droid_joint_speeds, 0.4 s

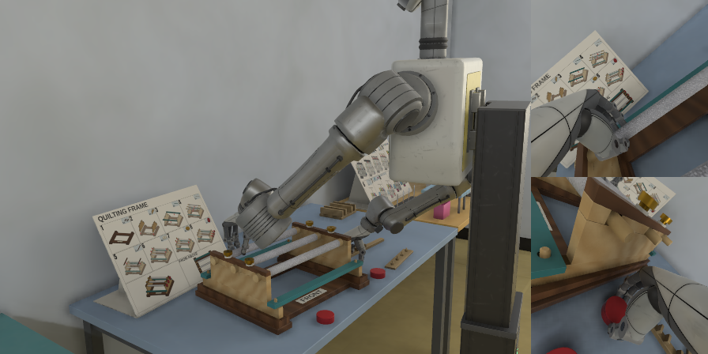R joints -15 48 -37 105 2 -31 41, 385 -357 19, -1 0 -100, 97 24 -1, 43, tips 14 21 134, 26 81 135, 7 79 135, -11 44 69. L joints 43 19 -69 86 13 -64 64, 638 -33 147, 0 0 -100, -96 28 0, 17, tips 16 -34 134, 26 -68 135, 6 -68 135, -11 -44 69. Torso joints 931. Base. Camera -211 1291 739, 48 -85 -22, -87 -49 -3

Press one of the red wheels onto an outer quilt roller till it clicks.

[-0.05, 0.27, 0.08, 0.41, 0.23, -0.15, 0.14, 0.73, 0.001, 0.008, -0.007, 0.000, -0.009, -0.003, 0.001, -0.009, -0.003, 0.000, 0.001, -0.011, 0.00, 0.00, 0.00, 0.00, 0.00, 0.00, 0.00, 0.98, -0.001, -0.005, -0.003, -0.002, 0.003, -0.001, 0.000, 0.003, -0.001, 0.000, -0.001, -0.011, -0.001, 0.000, 0.000, 0.000]
